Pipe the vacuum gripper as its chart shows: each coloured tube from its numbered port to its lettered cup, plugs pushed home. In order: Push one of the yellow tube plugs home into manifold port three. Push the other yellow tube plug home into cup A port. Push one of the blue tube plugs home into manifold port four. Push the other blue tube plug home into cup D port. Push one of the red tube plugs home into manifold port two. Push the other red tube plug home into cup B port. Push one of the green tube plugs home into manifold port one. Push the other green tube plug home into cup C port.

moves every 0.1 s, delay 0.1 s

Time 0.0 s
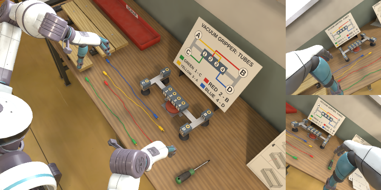C556 R512742332499600500583500556119t521486652i530630654m506630655e464716208 L449715441500600500417500444119t521514652i530370654m506370654e350704500

hold
Li499500500m500502500
Li497500500m500524498
Li494500500m500554482
Li493500499m502567454
Lm503550448
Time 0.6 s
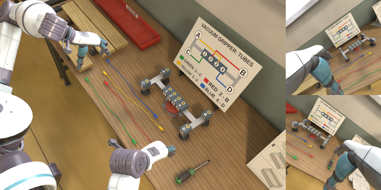C556 R512742332499600500583500556119t521486652i530630654m506630655e464716208 L449715441500600500417500444103t521514652i526371653m506410646e350704500

Lm502523462
Lm501506484
Lm500502492
Lm500500494
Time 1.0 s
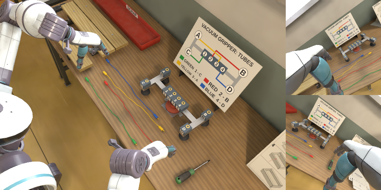C556 R512742332499600500583500556119t521486652i530630654m506630655e464716208 L449715441500600500417500444083t522514652i522375654m508446599e350704500

Ri499500500m500498500
Ri497500500m500476498
Ri494500500m501446482
Ri493500499m502433454
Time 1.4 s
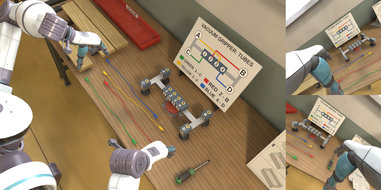C556 R512742332499600500583500556116t521486652i528629654m506616654e464716208 L449715441500600500417500444083t522514652i522375654m508445593e350704500

Rm502450448
Rm502477462
Rm501494484
Rm501498492
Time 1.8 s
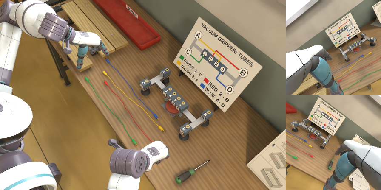C556 R512742332499600500583500556084t521486652i522626654m508555600e464716208 L449715441500600500417500444083t522514652i522375654m508445593e350704500

Ri499499500m500500494 Li499501500
R500499500t500503501i499496500 L500499500t500497501i499504500
R500497500t500507501i499493500 L500497500t500493501i500507500
R500497500t500510501i500493499 L500497500t500490501i500507499
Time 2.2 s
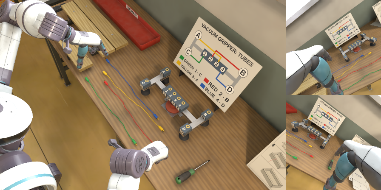C556 R512742332499600500583500556079t522487652i521619656m508555594e464716208 L449715441500600500417500444079t522513652i521381656m508445593e350704500

R500498500t500511501i500493499 L500498500t500489501i500507499
Rt500510500i500493499 Lt500490500i500507499
Rt500511500i500492500 Lt500489500i500508500
Rt500511500i500490497 Lt500489500i500510496
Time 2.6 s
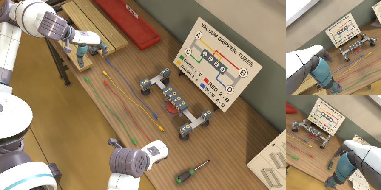C556 R512741332499600500583500556062t522501653i521611655m508555593e463715208 L449714441500600500417500444061t522499653i522389655m508445593e350704500

Rt500510499i501489491 Lt500490499i501511491
Rt500510493i502490485 Lt500490494i502510486
R500499500t502511487i503491484 L500499500t501489486i502509484
R500496500t502510483i502491489e499494500 L500495500t502489482i502509489e505503501
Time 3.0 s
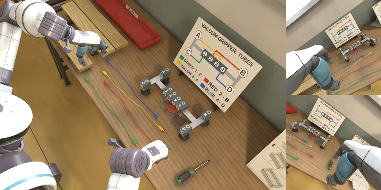C556 R512741332499600500583500556040t522515650i523596643m508555593e463715208 L449714441500600500417500444040t522485650i523404643m508445593e350704500

R500491500t502506487i502491495e497488499 L499490499t502493486i502510495e510503502
R499486500t500506492i501490499e496482499 L499487500t501493492i501510499e510499502
R499482499t500508496i501495500e496478499 L499483500t500492497i501505500e509494501
R500478499t500510498i501495500e495473499 L500478499t500490499i501505500e509490500
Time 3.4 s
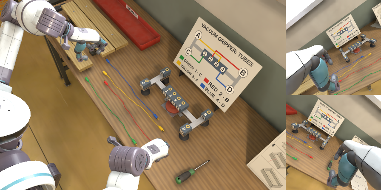C556 R512736332499600500583500556025t524525634i525584635m508555593e462710208 L449710441500600500417500444023t524474634i525416635m508445593e353704500

R500475500t500508499i500496500e494470499 L500475499i500504500e509488498
R500474500t500507500i500496500e494471500 L500475500t500494500i500504500e508488498
R500479500t500497500i500499500e495476499 L500479500t500499500e506488499
R500481500t501500499i501496498m500500498e496478499 L500481500t500499500e504487499
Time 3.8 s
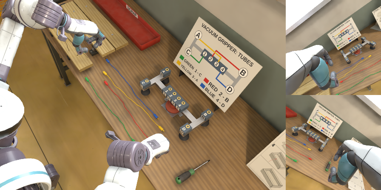C556 R512725331499600500583500556013t524534633i526580635m508555593e460698208 L448699441500600500417500444012t524465633i526420635m508446593e357700500

R500482500500500499500t501505498i502491497m500499496e496479499 L500482500501500499500t500498500e503487499
R500481500t501512496i502487495e496479499 L500481500t500500499i500502499m500500499e502487499
R499481500t499500501i499503502m500500502e497479499 L500482499500500500500t501498499i501504499m500500497e503486499
R500479500t499499502e496476499 L500480500t501497498i501505498m500501496e503484498
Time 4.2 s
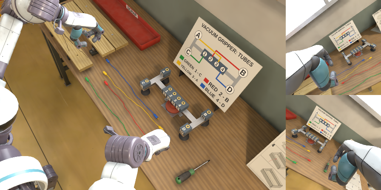C556 R512718331500600500583500556002t525540631i528570632m508554590e458688208 L448691441501600501417501444010t524464633i526421635m508446593e358694499

R501481500501500500500t500499501i499505502m500501502e496477499 L500481500t501496498i501504498m500500496e501484499
R500480500t500500501i500503501m500500501e496476499 L499480500t499500501i499497501m500500502e501484498
R499480500i500501500e496475499 L499479499e501483498
R499478500e496473500 L500477499t499502502m500500503e502482498
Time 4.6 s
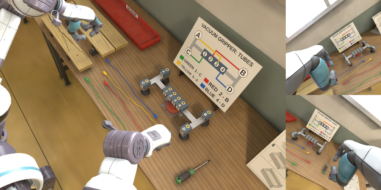C556 R512709331500600501583499556008t524538633i526578635m508554593e457678208 L448682441501600500417501444006t525462632i527424634m508446590e359687498

R500478500e496473500 L500478500m500500502e501482498
R500478499e495472500 L500478500m500500501e500481497
R499479499e495473499 L500479500e499482497
R499477500e495472499 L499477499501500499500e499481497
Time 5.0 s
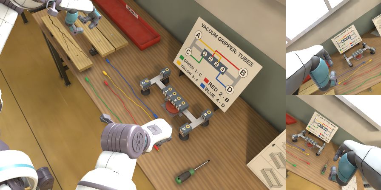C556 R511699331500600501583499556009t524537633i526579635m508554593e455666208 L448672440501600500417501444009t524463634i526421635m508446593e360679497

R500478500e495471499 L499479499e498481497
R500477500e493469499 L499478500e497480496
R500479499500500499500e493471499 L499479500e497481496
R499480500e494472499 L499480500e497482496
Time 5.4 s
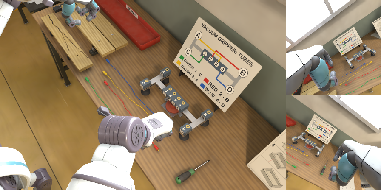C556 R511689331500600501583499556009t524537633i526579635m508554593e452653208 L448663440502600501417502444009t524463634i526421635m508446593e359671496

R499481500e493470499 L500480499e496482495
R500480500e492468500 L500480499e495482495
R500481500e493469500 L500481500e495483494
R499481500e492467500 L500481500e494483493
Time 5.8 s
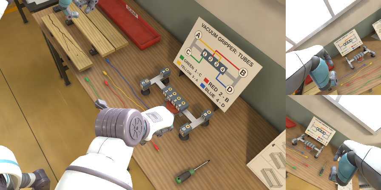C556 R511681331501600501583499556009t524537633i526579635m508554593e449640208 L448654440502600501417502444009t524463634i526421635m508446593e357663494

R500481500e490464501 L501481500e493483492
R501485500e491464503 L501486500e493486492
R501490501500500501500e493468504 L502491501499500500500e493491492
R502495501e496478504 L503496503499500501500e497498494
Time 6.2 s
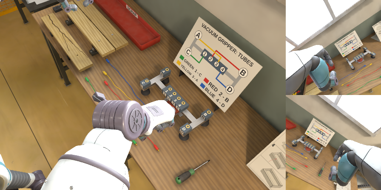C556 R511674331501600501583499556009t524537633i526579635m508554593e446624209 L448647440501600501417502444009t524463634i526421635m508446593e355656490

R503501502500500501500e499489504 L503502503e503505497
R503505501e502500502 L503505502
L502500501
hold
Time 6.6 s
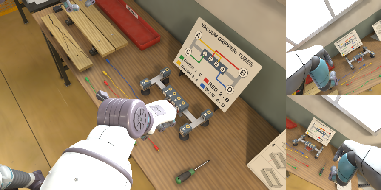C556 R512675332499600500583501556009t524537633i526579635m508554593e445618211 L449649441500600500417500444009t524463634i526421635m508446593e355657489

L497496498500500500500
hold
hold
R499500501500500501500
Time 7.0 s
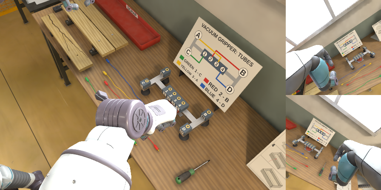C556 R512674331499600501583500556009t524537633i526579635m508554593e445619211 L449647441500600500417500444009t524463634i526421635m508446593e355656489

R498501502502501502500
R496501502503501503500e498501498
R493501502505501505500e497501497
R490501503506502507500e497502496
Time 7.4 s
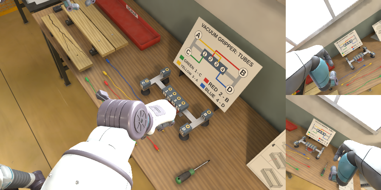C556 R511675333496600503583502555009t524537633i526579635m508554593e445619210 L449648441500600500417500444009t524463634i526421635m508446593e355656489

R488501504508503508500e497504495
R488503505509503510500e498506494
R487502506510504512500e497506493
R486501507511505513500e497506493
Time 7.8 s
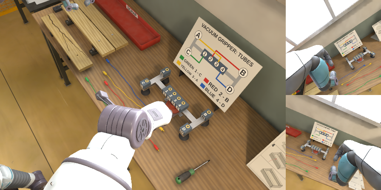C556 R505676335483597516585506552009t524537633i526579635m508554593e444620208 L449647441500600500417500444009t524463634i526421635m508446593e355656489

R485500508512505514500e497507493
R484496509514506515500e496508492
R484495510515507517500e496509491
R485493510516507518500e497510492
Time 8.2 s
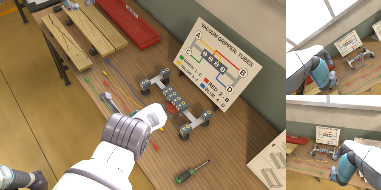C556 R498675340465587536587516547009t524537633i526579635m508554593e442623205 L449648441500600500417500444009t524463634i526421635m508446593e355656489

R487490510516508520500e497511490
R488487510517509521500e497513490
R491485509518510523500e496513489
R494483508519511524500e496514490
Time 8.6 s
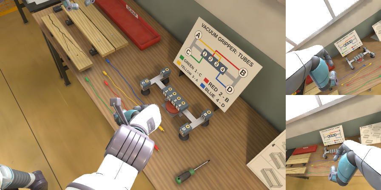C556 R491669346449562560586531542009t524537633i526579635m508554593e441627201 L449647441500600500417500444009t524463634i526421635m508446593e355656489

R498480507519512525500e496515489
R501480506519513526500e498517490
R506478504519514527500e497516490
R511479501519514529500e497515491
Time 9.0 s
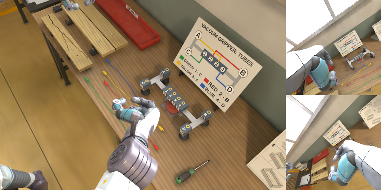C556 R491659350446521581578550538009t524537633i526579635m508554593e439633197 L449647441500600500417500444009t524463634i526421635m508446593e355656489

R516482499519514530500e498517490
R520484496519515531500e499518492
R524486493518515532500e498517492
R527492491517515533500e499518492
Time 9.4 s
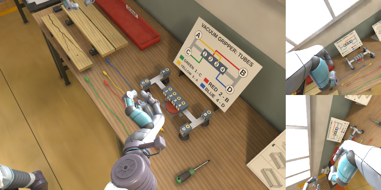C556 R499649349466476591558571540009t524537633i526579635m508554593e438639194 L449647441500600500417500444009t524463634i526421635m508446593e355656489

R530497489517515533500e500518493
R531502487516515534500e500518494
R532511486515514535500e501518495
R531518486514514535500e501518495
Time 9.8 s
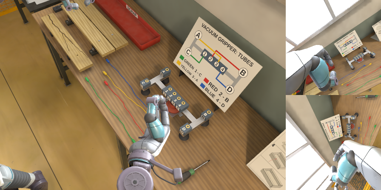C556 R514647344505447584528582550009t524537633i526579635m508554593e438647191 L449647441500600500417500444009t524463634i526421635m508446593e355656489

R530522486513514535500e501517496
R527528486512513536500e502516497
R523536488511512536500e504516499
R518538489510511536500
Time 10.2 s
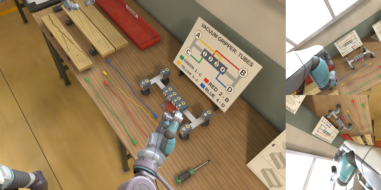C556 R528658337550446568496577564009t524537633i526579635m508554593e439654189 L449647441500600500417500444009t524463634i526421635m508446593e355656489

R513544491509510536500
R507545494508510535500
R502547496507509535500e504517499
R497547497506508534500e504514500
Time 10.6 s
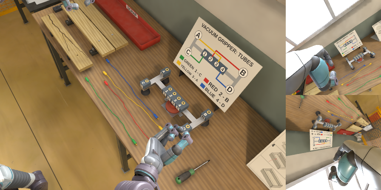C556 R535678333580473553469558576009t524537633i526579635m508554593e440660189 L449647441500600500417500444009t524463634i526421635m508446593e355656489

R492546500505506533500e505513501
R488544502504506532500e505511501
R486540504504506531500e507514503
R486535505503505531500e509515505
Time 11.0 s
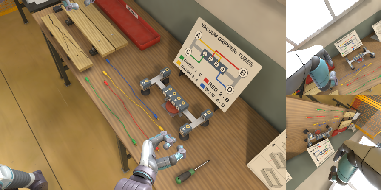C556 R532699332589512544455532583009t524537633i526579635m508554593e442666189 L449647441500600500417500444009t524463634i526421635m508446593e355656489

R486526506502505529500e509514505
R486522508501504527500e512516507
R488514508500503524500 Le501502500
R490505508500502520500
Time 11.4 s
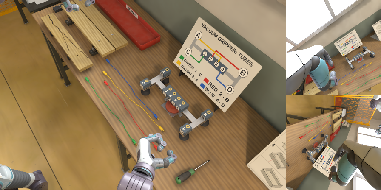C556 R525711336580546540451509587009t524537633i526579635m508554593e446673191 L449647441500600500417500444009t524463634i526421635m508446593e355657489

R488510507499502519500
R490501508499502515500
R491501506499501514500
R490502506499500512500
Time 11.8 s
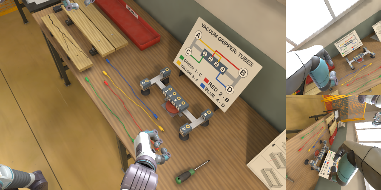C556 R520715339566565537453498588009t524537633i526579635m508554593e450677194 L449647441500600500417500444009t524463634i526421635m508446593e355656489

R491499505499500510500
R492499504499500508500
R494500503499500507500
R496500502499500505500
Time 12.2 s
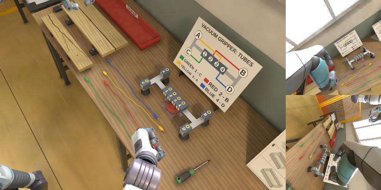C556 R516715340556574537453492588009t524537633i526579635m508554593e453679196 L449647441500600500417500444009t524463634i526421635m508446593e355656489

R498500501500500503500
R499500501
hold
hold
R504509506501501497500 L506512497499499499500e492497502
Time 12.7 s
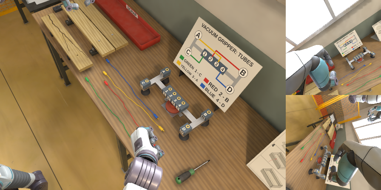C556 R515715341553576536454490588009t524537633i526579635m508554593e454680197 L449647441500600500417500444009t524463634i526421635m508446593e355657489

R508520514503503493500 L513527494497499498500e485494503
R511532522504504490500 L520541493495498496500e487503505
R513538526505505488500 L524549492494498495500e496518505
R513538526506505488500 L524550492494498495500
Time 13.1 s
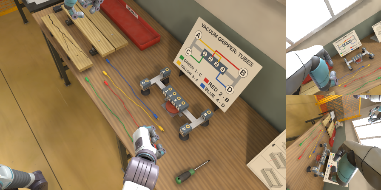C556 R518722346561570537456491589009t524537633i526579635m508554593e457684200 L454657438503600497418500442009t524463634i526421635m508446593e351655489

R512532524506504488500 L521543492495498495500
R510531521505504488500 L519540491495499496500
R509530521505504489500 L518541490495499496500
R510530521506504489500 L518541491496498496500e504524500
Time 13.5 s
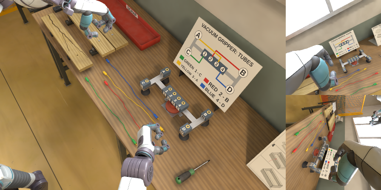C556 R524737357574557537461492592009t524537633i526579635m508554593e462695206 L464677435509599489420500440009t524463634i526421635m508446593e354667491

R510529520505504490500 L521545492495498495500e504526500
R509527518504503491500 L524550490494498495500e506531499
R507520512503502493500 L525556489494498495500e508536498
L526554489494498494500e508536496
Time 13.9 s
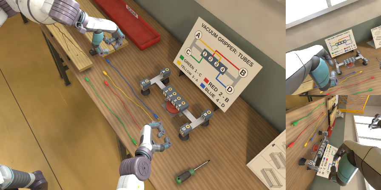C556 R529749365582544536464491593009t524537633i526579635m508554593e463713213 L473696430515597482422500438009t524463634i526421635m508446593e356679490

R500501501 L525554489494498494500e507537494
L525554488494497494500e507538492
L525555489494497494500e508538491
L526557489494498495500e507539490
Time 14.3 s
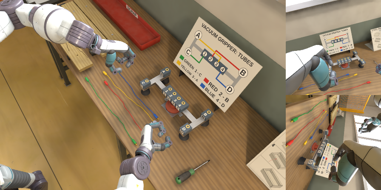C556 R529750366584541536464490593009t524537633i526579635m508554593e462718214 L484719425523594474424501435009t524463634i526421635m508446593e360694488

L527557489494498495500e508540489
L527554489494497494500e507538487
L525556489494497494500e507540486
L525554489494497494500e506539484
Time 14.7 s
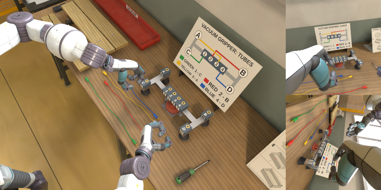C556 R530751366584541536464490593009t524537633i526579635m508554593e462718214 L496743420529590467426500433009t524463634i526421635m508446593e364710483

L526556489494497494500e507540481
L527555489494497494500e507539479
L526556489494497494500e507539477
L526556489494497494500e507539475
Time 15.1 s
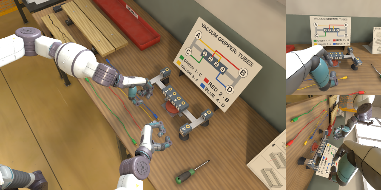C556 R529750366584541536464490593009t524537633i526579635m508554593e462718214 L507766415537584460428499431009t524463634i526421635m508446593e368726475

L524553489495497494500e505543471
L520550489496498495500e504541470
L516544490497498496500e504533474
L513538490498498497500e505524478
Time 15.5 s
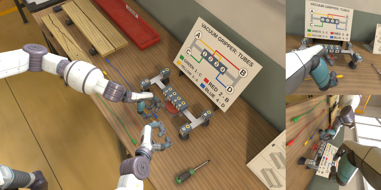C556 R530751366584541536465490593009t524537633i526579635m508554593e462718214 L518788410543578455430498429009t524463634i526421635m508446593e371742464

L509532491
L507524493499499499500
L504515496499499499500
L501507499
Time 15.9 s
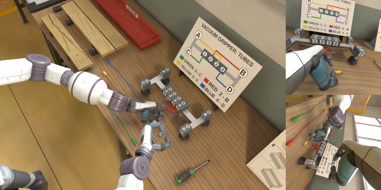C556 R530750366584541536464490593009t524537633i526579635m508554593e462718214 L522802406546576453430498428009t524463634i526421635m508446593e373750456

hold
hold
hold
L503502498
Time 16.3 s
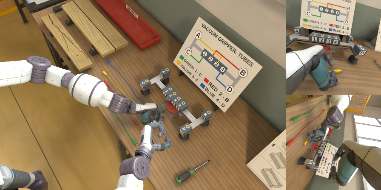C556 R529750366584541536464490593009t524537633i526579635m508554593e462718214 L522804406546575453431498428009t524463634i526421635m508446593e373751455

L507503495501500499500
L509504492
L509504492501500499500
L506506495
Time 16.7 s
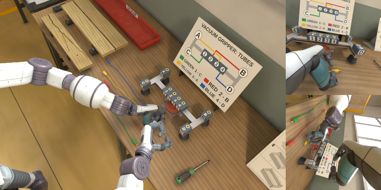C556 R529751366584541536464490593009t524537633i526579635m508554593e462718214 L525805404547575454431499428009t524463634i526421635m508446593e375753452

L503510498
L500510500
L500507500
L500505500
